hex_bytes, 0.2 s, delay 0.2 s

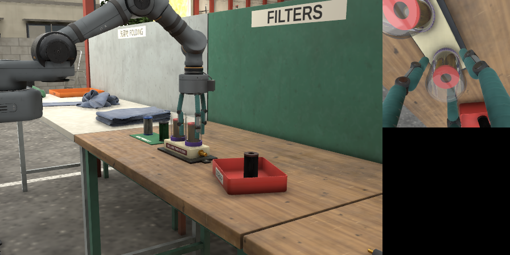R 8 267 1368, 0 100 0, 70 0 71, 70. Camera 357, 0 18 98, 100 0 0

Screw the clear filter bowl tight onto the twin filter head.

8008008007EF8022D674C
